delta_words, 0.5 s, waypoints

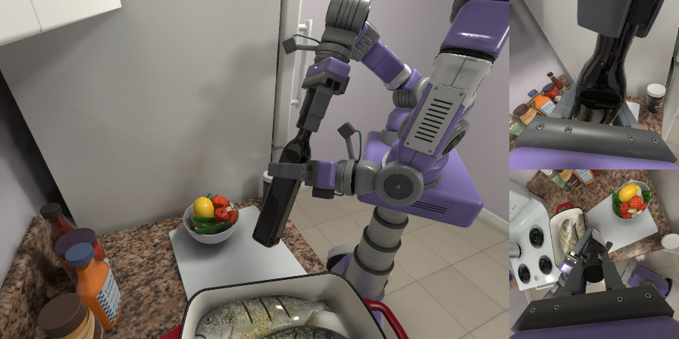R 114 201 492, -30 87 -39, -20 35 92, 31. L 63 296 462, -84 22 49, 53 49 69, 56. Camera 567, 1 54 84, 100 -2 0

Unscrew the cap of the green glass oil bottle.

R right 9 up 23 away 11 tipaway 0 close 31 L right 1 up 1 tipaway 0 close 10
